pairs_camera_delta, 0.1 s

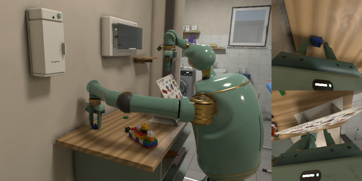R 224 -145 1410, -1 98 20, 44 -17 88, 45. L -229 191 1193, -3 98 20, 80 14 -58, 50. Base. Camera 1276, 2 -98 -20

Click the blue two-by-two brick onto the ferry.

R: position x=+0 y=+0 z=+0 | L: position x=+0 y=+7 z=+1 | base forward=+0 left=+0 turn_left=+0.0
